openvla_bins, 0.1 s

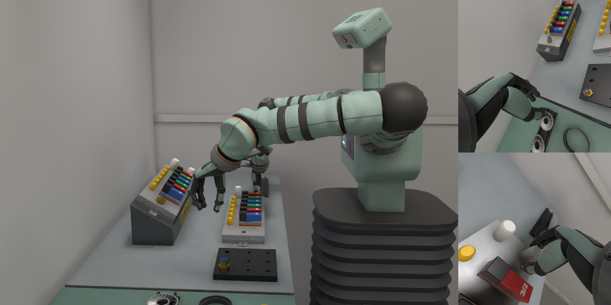R 98 140 1608, 1 98 22, 10 -22 97, 32, tips 13 17 104, 18 62 105, 3 61 105. L -43 116 977, 1 97 23, 83 12 -55, 25, tips 13 -21 105, 18 -58 105, 3 -58 105. Base. Camera 549, 0 -97 -22

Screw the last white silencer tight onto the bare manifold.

128 128 128 128 119 126 75 128 130 128 128 126 128 128 126 128 128 128 128 128 128 128 79 128 128 128 128 128 128 128 128 128 128 128 128
